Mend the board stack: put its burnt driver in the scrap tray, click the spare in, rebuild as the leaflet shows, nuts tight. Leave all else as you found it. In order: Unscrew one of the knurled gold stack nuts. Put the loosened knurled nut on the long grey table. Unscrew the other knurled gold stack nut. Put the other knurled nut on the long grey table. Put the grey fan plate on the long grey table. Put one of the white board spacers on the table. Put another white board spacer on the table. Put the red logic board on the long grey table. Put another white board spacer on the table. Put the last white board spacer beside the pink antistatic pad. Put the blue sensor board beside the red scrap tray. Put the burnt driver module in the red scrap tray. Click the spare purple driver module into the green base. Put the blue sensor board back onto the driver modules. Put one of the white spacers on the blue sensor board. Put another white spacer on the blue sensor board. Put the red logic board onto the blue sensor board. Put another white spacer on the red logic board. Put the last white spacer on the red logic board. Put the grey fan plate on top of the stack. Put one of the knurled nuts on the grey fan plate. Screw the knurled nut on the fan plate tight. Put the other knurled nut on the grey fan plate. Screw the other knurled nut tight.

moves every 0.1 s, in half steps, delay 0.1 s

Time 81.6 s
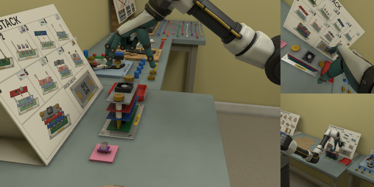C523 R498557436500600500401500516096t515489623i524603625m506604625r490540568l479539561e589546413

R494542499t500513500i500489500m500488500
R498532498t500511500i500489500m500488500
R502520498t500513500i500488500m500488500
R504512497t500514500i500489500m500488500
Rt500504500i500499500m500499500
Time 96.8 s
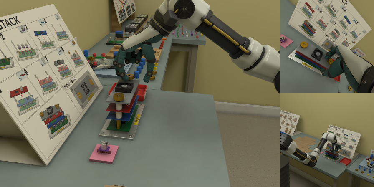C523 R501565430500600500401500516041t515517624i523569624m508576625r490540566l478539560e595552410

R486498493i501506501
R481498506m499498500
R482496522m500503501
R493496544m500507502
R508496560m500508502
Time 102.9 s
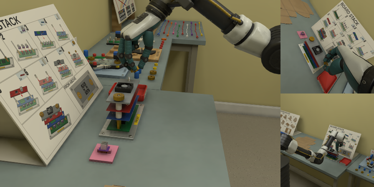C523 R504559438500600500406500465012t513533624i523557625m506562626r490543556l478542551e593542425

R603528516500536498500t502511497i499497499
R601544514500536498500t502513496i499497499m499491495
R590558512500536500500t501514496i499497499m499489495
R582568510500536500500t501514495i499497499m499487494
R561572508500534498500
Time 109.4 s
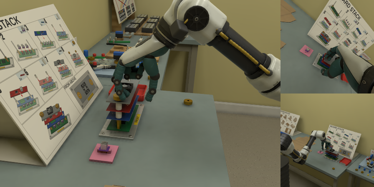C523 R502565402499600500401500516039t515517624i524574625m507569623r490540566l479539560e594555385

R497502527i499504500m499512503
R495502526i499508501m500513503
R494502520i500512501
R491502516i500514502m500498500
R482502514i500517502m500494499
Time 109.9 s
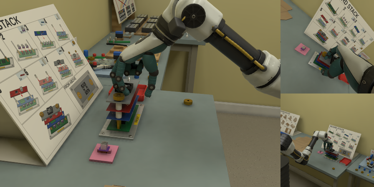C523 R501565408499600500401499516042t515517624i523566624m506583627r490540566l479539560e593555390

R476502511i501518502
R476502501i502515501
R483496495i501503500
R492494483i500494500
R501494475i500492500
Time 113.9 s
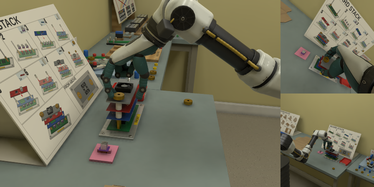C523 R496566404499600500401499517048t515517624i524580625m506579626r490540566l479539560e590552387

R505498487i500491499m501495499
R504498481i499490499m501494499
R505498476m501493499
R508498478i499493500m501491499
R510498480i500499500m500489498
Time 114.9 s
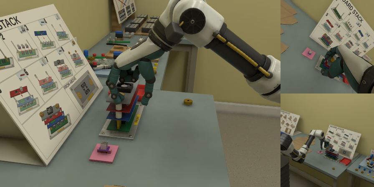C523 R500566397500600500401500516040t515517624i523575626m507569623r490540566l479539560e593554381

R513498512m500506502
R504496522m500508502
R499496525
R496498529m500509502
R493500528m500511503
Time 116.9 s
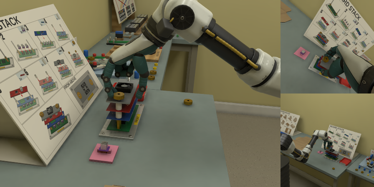C523 R496565405500600500401500516048t515517624i524581626m506578626r490540566l479539560e590552388

R505498474
R505498476i499495499m501494499
R508500478i500499500m501491499
R512500479i500501500m501489499
R521498481i500502500m500488498
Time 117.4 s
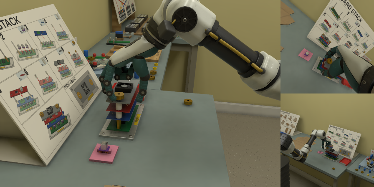C523 R496565399499600500401499516047t515517624i524574625m507583626r490540566l479539560e591552384

R528498486m499488498
R527498494i500501500m499490498
R521498502
R513498512m500502500
R504496522m500505501
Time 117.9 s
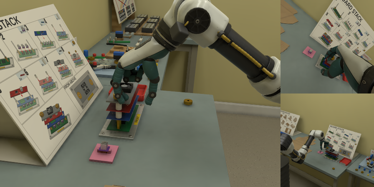C523 R502566398500600500401500516041t515517624i524576625m506570624r490540566l479539560e594555381

R499496527m500507501
R496498531m499509502
R495500527m499511503
R497502525m499513503
R497502525i499505501m499514504
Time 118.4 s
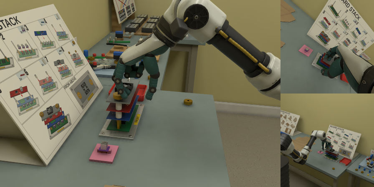C523 R502565403500600500401500515038t515517624i525570625m506569623r490540566l479539560e594555386

R495502524i499509501m500514503
R493502518i499513501
R491500516i500516502m501498500
R483500516i500518502m501493499
R474500512i501519502
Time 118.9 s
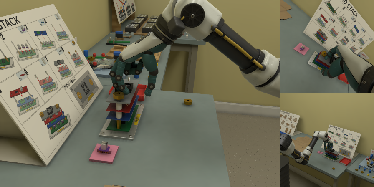C523 R501565409500600500401500516043t515517624i522568624m506582627r490540566l479539560e593555391

R474500501i502517501m500496499
R481496496i501502500
R493494485i501493500
R501494475i500491500
R506494470i500493500
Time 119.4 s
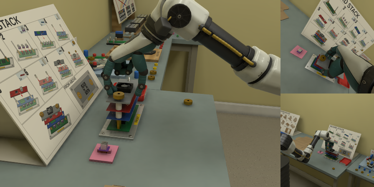C523 R496566408500600500401500516047t515517624i524581626m506577625r490540566l479539560e590552391

R508496472
Ri500495499
R506498489i500494499
Ri500493499
Ri500492499m500497499
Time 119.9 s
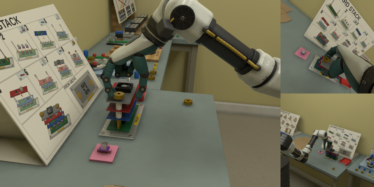C523 R496565404500600500401499517048t515517624i524580626m506579626r490540566l479539560e590552387

Rm500496499
Ri499491499m501495499
Ri499491499m501494499
Ri499491499
Ri499490499m500493499
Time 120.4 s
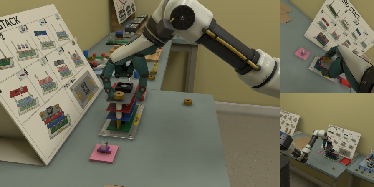C523 R496565404499600500401499516047t515517624i525579625m506579625r490540566l479539560e590552387

Ri498490499
R506498491m500493499
R507498482i498490499m501492499
R508498478i499490499
R507498476i499491498m501490498
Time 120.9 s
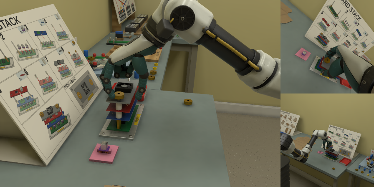C523 R496565403499600500401499516046t515517624i523574625m506581626r490540566l479539560e590552386

R506500478m500488497
R503500483i500505501m499487497
R495500487i501508501m498488497
R486498493i501508501
R483496506m498498499
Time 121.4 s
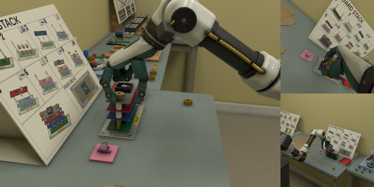C523 R495566398500600500401500516039t515517624i523573625m507569624r490540566l479539560e590552382

R482496520m499501500
R492496542m500506502
R506496558m500506502
R521496551m501506502
R530496527
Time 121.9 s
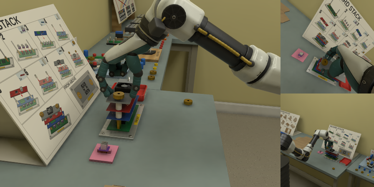C523 R493566408500600500401500516043t515517624i524576625m506574625r490540566l479539560e588550389

R526496499
R516496480
R506496470
R501498465
R500498459i502494500
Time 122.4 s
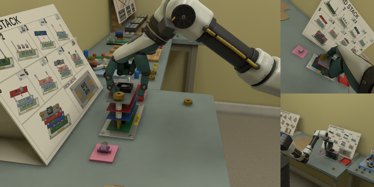C523 R497565407499600500401499517047t515517624i523583625m507576626r490540566l479539560e591553390

R503498463i501490500
R501498465i500490500
R499498465m501493498
R493498475i499500500m501489498
R487498484i500503500m500490498
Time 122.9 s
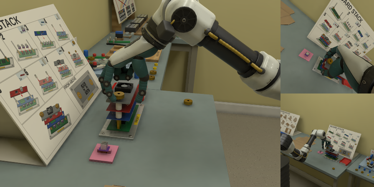C523 R496566399500600500401500516044t515517624i524572625m507580626r490540566l479539560e590552383

R482496504m500495499
R481496518500502500500i500502500m500501500
R488498531500514500500m500503501
R495498534500528500500
R501498524500560500500
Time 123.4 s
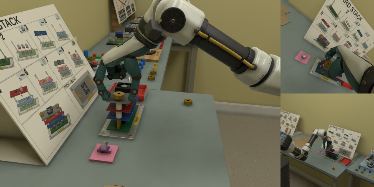C523 R492566403500600500403500522043t515517624i523576625m507575625r490540566l479539560e587549385

R502496508500588502500
R501496496502572502500
R501494496502534502500
hold
hold
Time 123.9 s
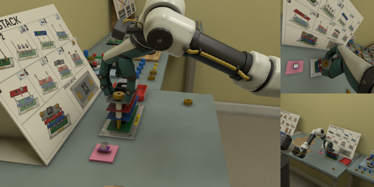C523 R492566405500600500424500565044t515517624i523576625m507576625r490540566l479539560e585546379

Rt500504500i500496500m500496500
Rt500506500i500495500m500495500
Ri500495500m500495500
Rt500505500i500495500m500494500
Rt499504500i500495500m500495500
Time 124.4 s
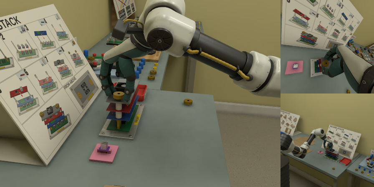C523 R492566405500600500424500565034t516522625i523571625m507571625r490540566l479539560e585546379

Rt499504500i500495500m500494500
Rt500505500i500495500m500494500
Rt500505500i500495500m500494500
Rt500502500i500495500m500494500
Rt500500499i500495500m500499500
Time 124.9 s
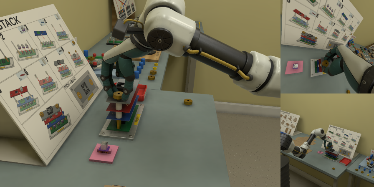C523 R492566405500600500424500565022t515527625i523563626m507563626r490540566l479539560e585546379

Rt500505499i500498500m500497499
Rt501513497i499496498m499494497r500500498l500500498
Rt502520495i499493497m499491496r500500497l501500497
Rt501516495i499494497
R502496498500496500500t501514496i499494498m500493497r500500497l501501497
R502496498500466500500r500500497
R502496498500428500500l500500498
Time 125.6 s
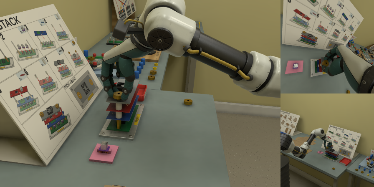C523 R492566405500600500422500563019t515529624i524562625m506562626r490540562l479539556e585546379

R502498500500402500500r500500497l500500498
R502496498500394500500t498515496i499493498m500492497l500500498
R502494498500412500500t497516495i499492498r500501497l500501498
R501492496498436500500t496518494i499490497l500501498
R503490493498454500500t494519494r500501498
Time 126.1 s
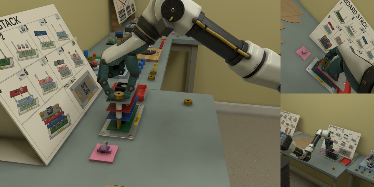C523 R492566406500600501401500490017t517529624i524564626m506559625r490541558l479540553e587549392

R502488491498460500500t498518494i498488496r500501498l500501499
R502486491500460500500t497518494l500501499
R501484496500462500500
R501482496498472502500i499490497m500493497r499501499
R504486499
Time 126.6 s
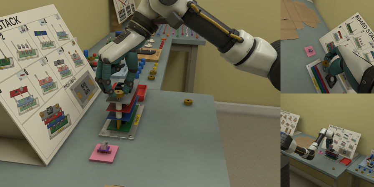C523 R492564405500600501410500456018t513529624i523562625m506562626r490542556l478542551e584545399

R502486500t503518495m500490496
R502478502
R524474507500512498500
R553474518500526498500t504518495r500501500
R581488528500536500500
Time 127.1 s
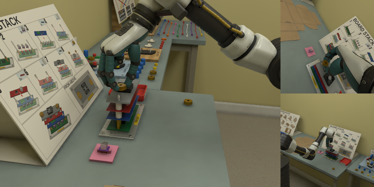C523 R495560406500600500409500458018t512529624i524562625m507562626r490542556l478542551e584544401

R597502535500536500500
R601524536500536500500
R597540537502536498500
R590558532500536498500t504519494m499491496
R584570530500536498500
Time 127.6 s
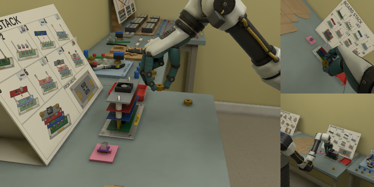C523 R519565415499600500401500489018t513529624i524562625m507562626r490543556l478542551e604560407

R564576522500536500500
R542576514502536500500
R519562504502524498500t503517495m500492497
R506548501t502514496i498492497m500494497
R502530500500502500500t502513497i498493498m500494498
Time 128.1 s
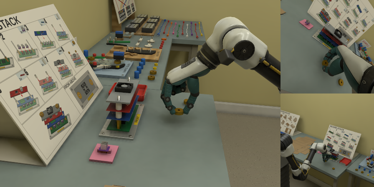C523 R530583419500600500401500516018t515529624i524562625m507561625r490543556l478542551e624570407

R502522500
R502512498
R502506498
hold
R502498498
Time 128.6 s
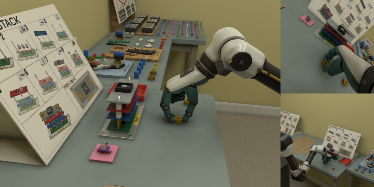C523 R530588420500600500401500517018t515529625i524563625m507561626r490543556l478542551e627571406

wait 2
R502498498t501508498i499495499m500497499
Rt500501500i500499500m500499500
Rt500498500i500502500m500502500
R502494498t500496500i500504500m500504500
R502488498t500493500i500508500m500510500r500499501l500499501
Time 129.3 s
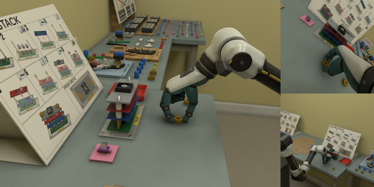C523 R530588419500600500401500516021t515527625i524563626m507562626r490543556l478542551e627571405

R502480498t500483499i500518499m500520499r500500503l500500503
R502470500t500487500i500514500m500516500r500499504l500499503
R500460500t500492500m500509500r500499503l501498506
R494444499r500497504
R485432497r500498504l500500503
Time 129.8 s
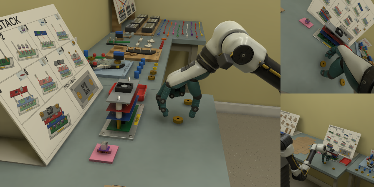C523 R530583420500600500401500516054t515512625i524580626m507581625r490542560l478540555e625570406

R465422499l500500502
R445422499r500500502
R426430499r500500502
R414442499r500500502l501500501
R408458500
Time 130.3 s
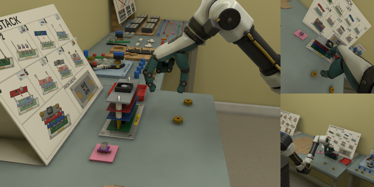C523 R519566420500600500401500516054t515512625i524581626m507581626r490540564l478539559e607563405

R404472501
R413492502
R429510500
R461522498
R487526498
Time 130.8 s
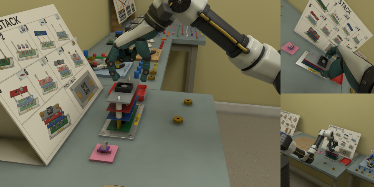C523 R496562421501600500401501516054t515512625i524581626m507581626r490540566l479539559e588549401

R502522500
R504514499
R502504498
hold
hold
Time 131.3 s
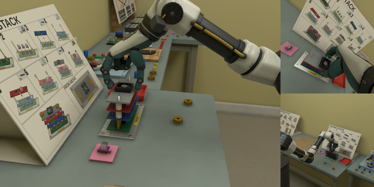C523 R494567421500600500401500516054t515512625i524581626m507581626r490540566l479539559e589550400

hold
Rt500505500i500495500m500494500
hold
Ri500495500m500494500
Rt500504500i500494500m500494500
Rt500504500i500494500m500494500
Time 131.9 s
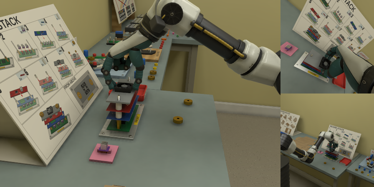C523 R494567421500600500401500516043t515517625i524576626m507575626r490540566l479539559e589550400

Rt500504500i500494500m500494500
Rt500500499i500494500m500499500
Rt500502499i500498499m500498499
Rt500509498i499496499m499495498r500500499l500500499
Rt501516497i499493498m499492497r500500497l500500497
Rt501520496i499491498m499491497l501500497
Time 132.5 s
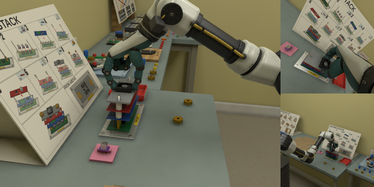C523 R494567421500600500401500516037t515519624i524570625m506570625r490540565l479539559e589550400

R502492498m500491497r500500497
R502490498t501518497r500500497l501501498
R502484498l500500498
R504478497r500500497l500500498
R502468500r500501497l500500498
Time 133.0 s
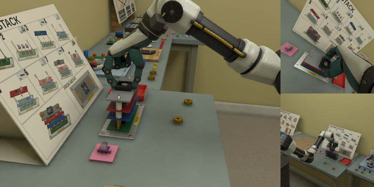C523 R494565421500600500401500516035t515520624i524570625m506570625r490540561l479540555e589549400

R506462499
R527464492r500501498l500501498
R552472485
R578490480
R589504476r500501499l500501498
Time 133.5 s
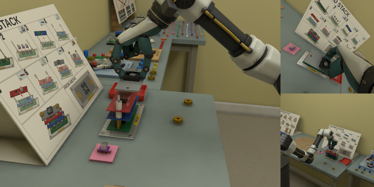C523 R501558419500600500401500516035t515520624i524570625m506570625r490541558l478541552e590550400

R595522474
R593532475
R591542475r499501499
R587546476
R585548476
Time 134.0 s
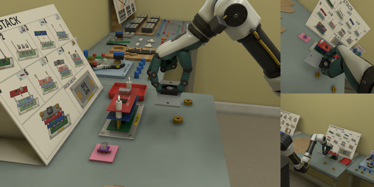C523 R524566413499600500401499516035t515520624i524570625m506570625r490542556l478541551e608565398

R581548477
R571550479
R558550484
R535548491
R513546495
